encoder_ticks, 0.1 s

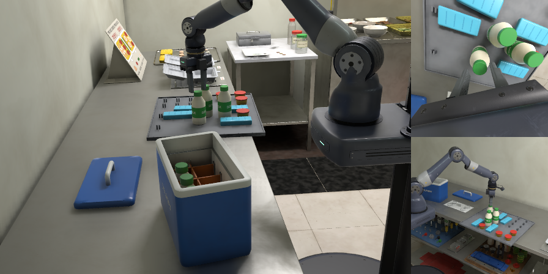R joints 39 57 58 0 65 18, 510 -368 148, 0 0 -100, -84 -54 0, 44. Torso joints 582. Base. Camera 541 1224 629, -3 -92 -39, -100 5 -4
2494,2695,2710,2046,2787,2258,44,582,0,0,2048

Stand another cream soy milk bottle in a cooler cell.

2494,2708,2717,2046,2767,2258,44,582,0,0,2048
